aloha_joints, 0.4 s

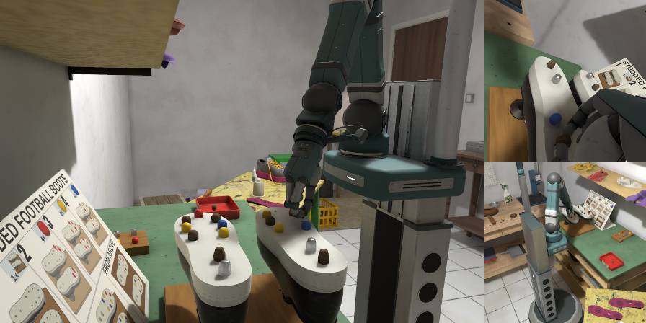R joints -42 12 134 -3 0, 383 316 190, 0 0 -100, 74 67 0, 3, tips 18 33 107, 18 60 109, 7 44 67. Torso joints 713. Base. Camera 638 882 409, -24 -95 -19, -97 24 1
[-0.741, 0.213, 2.334, -0.051, 0.000, 0.04, 0.018, 0.033, 0.107, 0.018, 0.060, 0.109, 0.007, 0.044, 0.067, 0.713, 0.000, 0.000, 0.000]

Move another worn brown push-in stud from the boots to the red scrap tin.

[-0.621, 0.117, 2.382, -0.004, 0.003, 0.00, 0.021, 0.056, 0.091, 0.024, 0.036, 0.090, 0.007, 0.044, 0.064, 0.713, 0.000, 0.000, 0.000]
